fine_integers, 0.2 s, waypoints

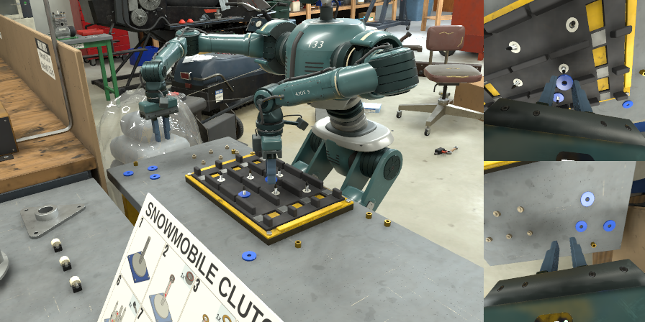R 499 -229 100, -1 0 -100, 100 7 -1, 22. L 376 186 82, 0 -1 -100, 51 86 0, 30. Base. Camera 979 1039 585, -48 -78 -40, -84 54 -5
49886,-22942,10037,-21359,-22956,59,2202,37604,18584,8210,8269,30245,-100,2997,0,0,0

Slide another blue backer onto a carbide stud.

49902,-22956,10013,-21363,-22959,60,2202,36333,18680,8055,8280,30303,-101,28,1,0,0
